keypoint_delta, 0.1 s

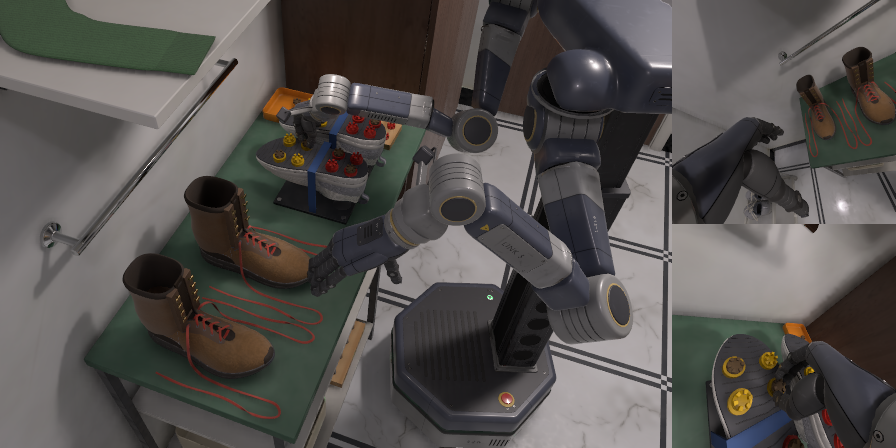R -59 972 1107, 0 100 0, -42 0 91, 15, tips 14 31 124, 24 61 125, 7 61 125, -10 42 56, -22 42 51. L 40 733 529, 0 100 0, 100 0 -3, 96, tips 15 12 123, 21 -106 124, 4 -106 125, -13 -107 122, -28 -104 102. Base. Camera 1144, 1 76 65, 100 -1 0

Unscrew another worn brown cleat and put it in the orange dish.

R500501500497501514506501487t503522492i498489496m499490495r500500500l500500500 L500500500500500500500500500 B500500500
